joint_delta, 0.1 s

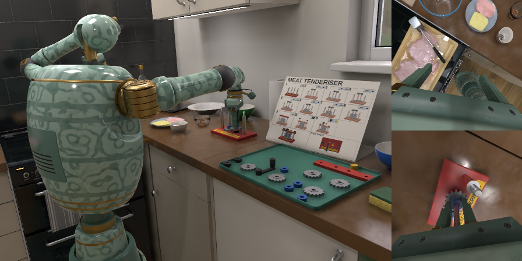R joints 104 21 -108 52 -106 98 -107, 633 -211 59, -1 0 -100, -96 -28 0, 24. L joints 164 77 -113 131 160 -128 100, 336 330 284, 29 0 -96, 0 -100 0, 110. Torso joints 317. Base. Camera -594 -989 446, 74 61 -27, 62 -78 -6

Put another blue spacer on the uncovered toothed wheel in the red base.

R498499500498500498501496 B500500500
